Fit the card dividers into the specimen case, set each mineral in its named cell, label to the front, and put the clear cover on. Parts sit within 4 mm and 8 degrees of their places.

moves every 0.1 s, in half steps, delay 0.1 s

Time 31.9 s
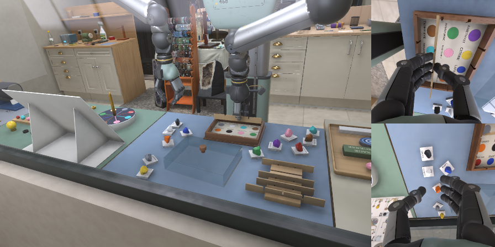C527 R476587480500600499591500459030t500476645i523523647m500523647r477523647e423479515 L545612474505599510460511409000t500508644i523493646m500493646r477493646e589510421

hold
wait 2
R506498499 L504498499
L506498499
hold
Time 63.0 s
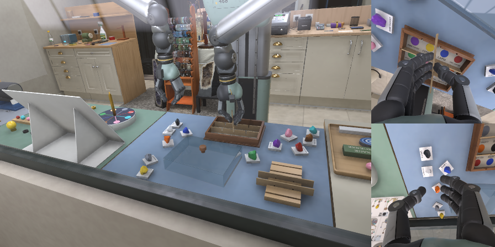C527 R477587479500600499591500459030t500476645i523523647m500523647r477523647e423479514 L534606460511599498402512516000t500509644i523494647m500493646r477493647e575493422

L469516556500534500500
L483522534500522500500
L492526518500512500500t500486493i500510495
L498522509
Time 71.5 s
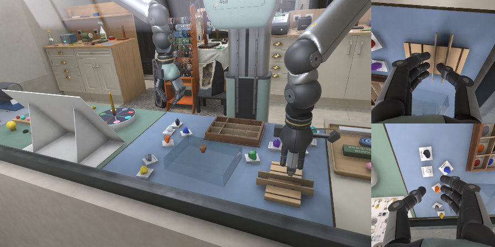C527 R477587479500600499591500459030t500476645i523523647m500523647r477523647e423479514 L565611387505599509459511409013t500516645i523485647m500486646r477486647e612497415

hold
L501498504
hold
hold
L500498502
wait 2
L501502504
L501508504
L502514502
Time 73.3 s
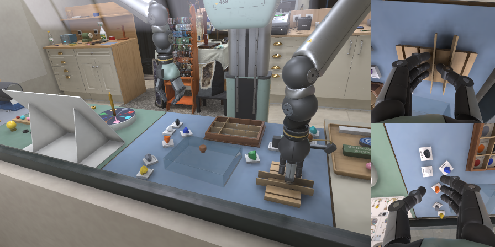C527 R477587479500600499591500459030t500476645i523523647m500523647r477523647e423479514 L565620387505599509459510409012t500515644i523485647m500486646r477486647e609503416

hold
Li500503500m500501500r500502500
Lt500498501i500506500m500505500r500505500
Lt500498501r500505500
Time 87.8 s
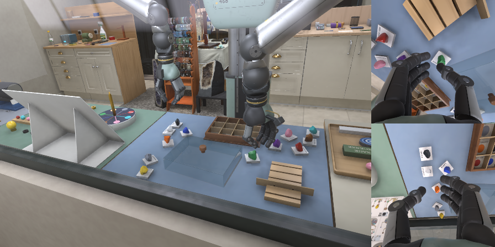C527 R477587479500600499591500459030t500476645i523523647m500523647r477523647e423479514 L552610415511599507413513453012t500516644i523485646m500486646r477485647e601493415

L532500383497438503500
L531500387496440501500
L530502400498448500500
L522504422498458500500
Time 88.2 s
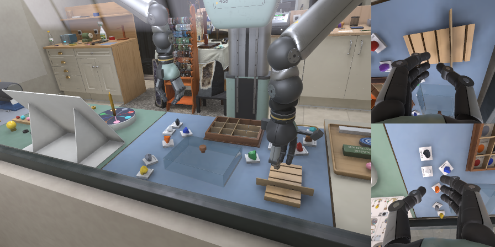C527 R477587479500600499591500459030t500476645i523523647m500523647r477523647e423479514 L559610390506599510444511418012t500516644i523485646m500486646r477485647e607495415

L514506450498472500500
L508504472498484500500
L504502491
hold
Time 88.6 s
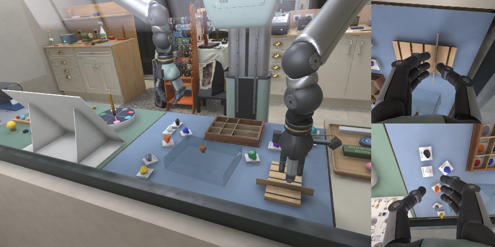C527 R477587479500600499591500459030t500476645i523523647m500523647r477523647e423479514 L562611379504599510460511409012t500516644i523485646m500486646r477485647e605499416

L500498502
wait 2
L500502502
L500506502
L501514504
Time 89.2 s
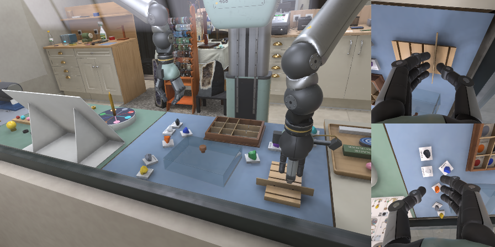C527 R477587479500600499591500459030t500476645i523523647m500523647r477523647e423479514 L562611379504599510459511409012t500516644i523485646m500486646r477485647e604499416

L501518504
L503524503
L502526502
L500522502498500500500
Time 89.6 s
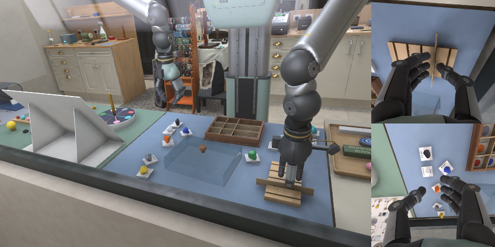C527 R477587479500600499591500459030t500476645i523523647m500523647r477523647e423479514 L562616379504599510459511409012t500516644i523485646m500486646r477485647e603502416

L498518502
L501512504
L503506503
Lt500499501i500503500m500503500r500503500
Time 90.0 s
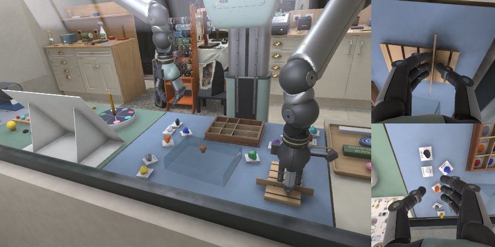C527 R477587479500600499591500459030t500476645i523523647m500523647r477523647e423479514 L561620379504600509459510409012t500515644i523485646m500486646r477485647e601505417

Lt500497501i500504500m500505500r500505500
Li500505500r500505500
Lt500497501i500505500m500505500r500505500
Lt500496501i500505500m500505500r500505500
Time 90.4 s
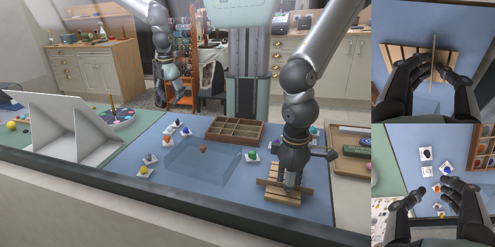C527 R477587479500600499591500459030t500476645i523523647m500523647r477523647e423479514 L561620379504600508459509409006t500514644i523489646m500490647r477489647e601505417

Lt500496500i500505500m500505500r500505500
Lt500496500i500505500m500500499r500505500
Lt500499500i500501500m500501500r500501500
L503506503t500494497i500503498m500504498r500504498
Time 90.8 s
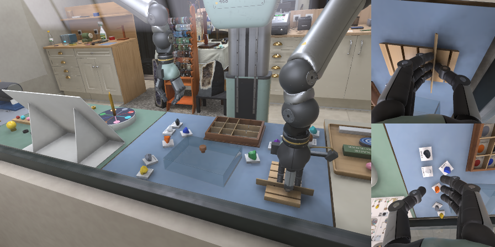C527 R477587479500600499591500459030t500476645i523523647m500523647r477523647e423479514 L561620379504600508459509409001t500511645i523493647m500492647r477493648e601505417

Lt500488494i500506496m500507497r500507496
Lt500485493i500508496m500509496r500509495
hold
L503500503t500487494
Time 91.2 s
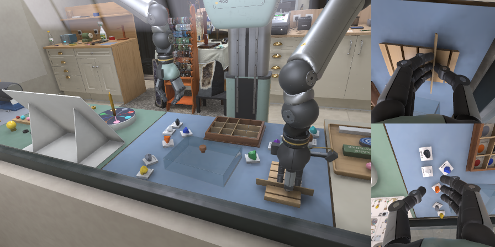C527 R477587479500600499591500459030t500476645i523523647m500523647r477523647e423479514 L561620379504600509459509409000t500509644i523493646m500493646r477493646e601505417

L503492503
L503478503
L502464502
L503462503
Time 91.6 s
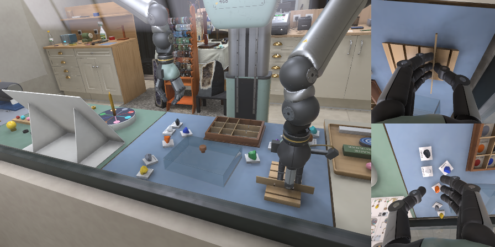C527 R477587479500600499591500459030t500476645i523523647m500523647r477523647e423479514 L561617379504600509459510409000t500509644i523493646m500493646r477494646e602503417

L501470504
L502482502
hold
hold
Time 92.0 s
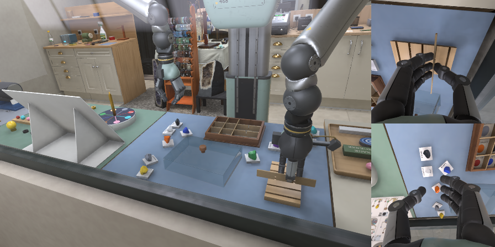C527 R477587479500600499591500459030t500476645i523523647m500523647r477523647e423479514 L562612379504600509459510409000t500509644i523493646m500493646r477494646e605500416

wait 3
L501498504
hold
L501498504
hold
hold
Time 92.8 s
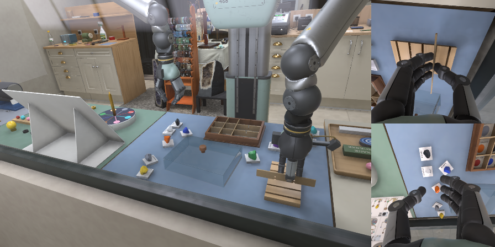C527 R477587479500600499591500459030t500476645i523523647m500523647r477523647e423479514 L561612380504600509459510409000t500509644i523493646m500493646r477494646e605499416

hold
L500492502
L501484504500502500500
L500478510500506500500
L499474523500512500500
L497476544500522500500
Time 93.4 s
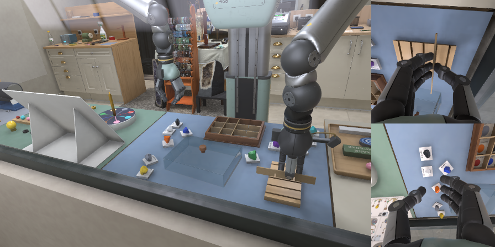C527 R477587479500600499591500459030t500476645i523523647m500523647r477523647e423479514 L561609380504600509458510410000t500509644i523493646m500493646r477494646e606498415

L495480562500532500500
L490490580500542500500
L489496592500550500500e502484498
L488498597500552498500e489486498
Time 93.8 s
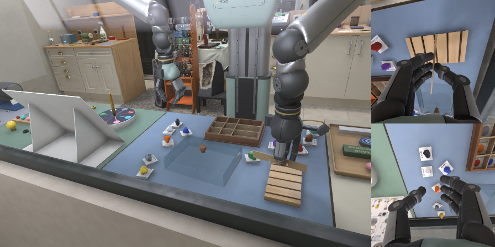C527 R477587479500600499591500459030t500476645i523523647m500523647r477523647e423479514 L560606393506600508438510422000t500509644i523493646m500493646r477494646e611493415

L488498599500554498500e485490499
L486498599500554500500e482492500
L488498599502552500500e478492501
L488498599502552500500
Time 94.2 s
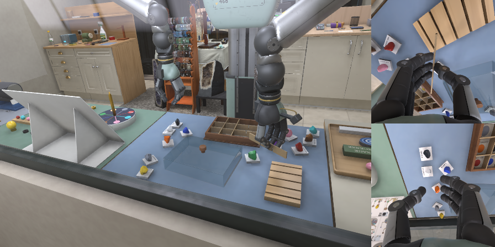C527 R477587479500600499591500459030t500476645i523523647m500523647r477523647e423479514 L557606414510599504412510453000t500509644i523493646m500493646r477494646e609490415

L490498596500552500500
L490498596500552500500
L488498597500552500500
L488500597500552500500
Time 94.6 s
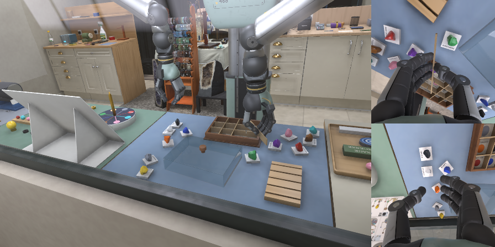C527 R477587479500600499591500459030t500476645i523523647m500523647r477523647e423479514 L554606435511599500401511491000t500509644i523493646m500494646r477494646e601490415

L490500596500552500500
L494506585500544500500
L494514567500536500500e444516516
L497520546500524500500
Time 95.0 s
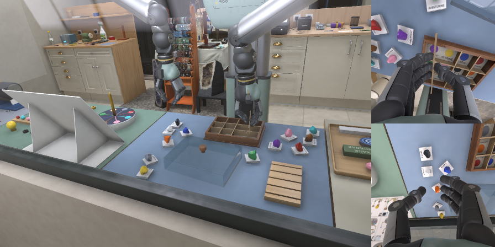C527 R477587479500600499591500459030t500476645i523523647m500523647r477523647e423479514 L551606454511599496405511529000t500509644i523493646m500494646r477494646e588493418

L498522527500514500500
L501520512
L503514503
L502506502
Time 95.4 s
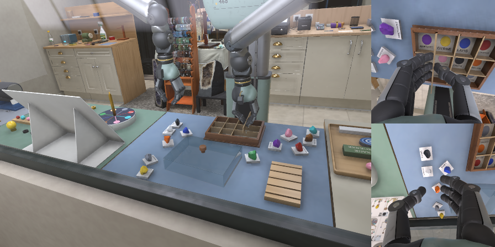C527 R477587479500600499591500459030t500476645i523523647m500523647r477523647e423479514 L550611461510599494409512540000t500509644i523493646m500494646r477494646e581497420

L502502502
Li500509496m500509496r500507497
hold
hold
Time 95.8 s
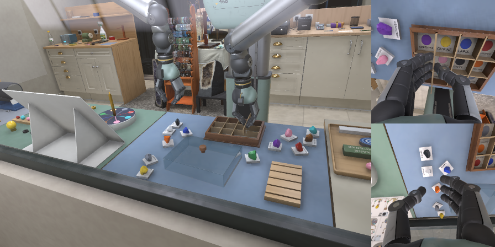C527 R477587479500600499591500459030t500476645i523523647m500523647r477523647e423479514 L550612461510599494409512540000t500509644i523493646m500494646r477494646e581498420

hold
L502498500
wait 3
L502502498504502499500
L502506498508504498500
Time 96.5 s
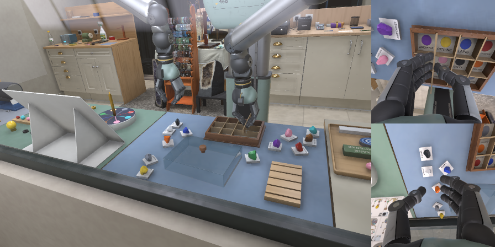C527 R477587479500600499591500459030t500476645i523523647m500523647r477523647e423479514 L550612461510599494409512540000t500509644i523494646m500494646r477494646e581498420

L503508497510502498500
L504506499507500496500
L504502499
L504500499500498500500
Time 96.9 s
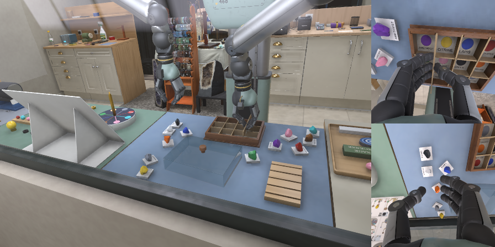C527 R477587479500600499591500459030t500476645i523523647m500523647r477523647e423479514 L550614460512599500410511542000t500509644i523494646m500494646r477494646e583498420

L504500499
L506500499500498500500
L506500499498498500500
L504502501
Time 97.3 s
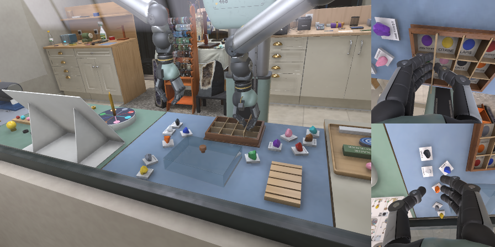C527 R477587479500600499591500459030t500476645i523523647m500523647r477523647e423479514 L551614460513599501410511541000t500509644i523494646m500494646r477493646e584498419

L503502503495502503500
L501502504493504504500
L501504504495502503500
L501504504495500503500
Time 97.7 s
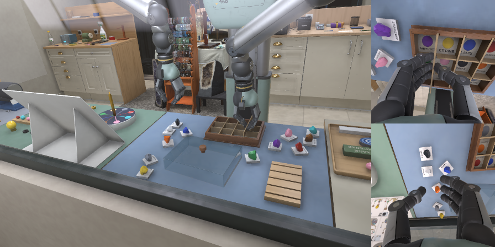C527 R477587479500600499591500459030t500476645i523523647m500523647r477523647e423479514 L551615460511599497410511542000t500509644i523494646m500494646r477493646e583499420

hold
L500502502498496500500
L498502502500494500500
L499500504500496500500
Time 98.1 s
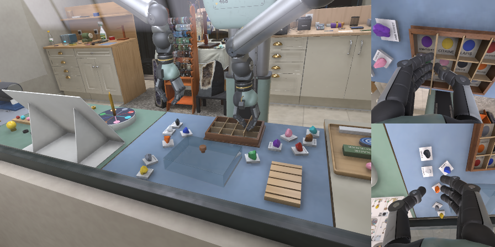C527 R477587479500600499591500459030t500476645i523523647m500523647r477523647e423479514 L551615460510599494409511540000t500509644i523494646m500494646r477493646e582500420

Lt500488495i500507497r500508497
L502500502
L504502501
L504502499500504500500
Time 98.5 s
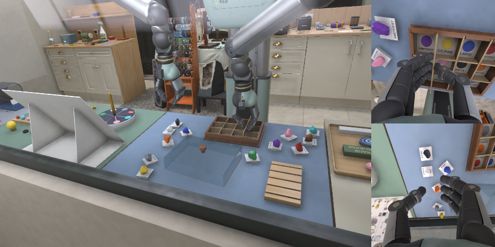C527 R477587479500600499591500459030t500476645i523523647m500523647r477523647e423479514 L550615461510599495409511539000t500509644i523494646m500494646r477493647e582500420

hold
hold
L502500502
hold
hold
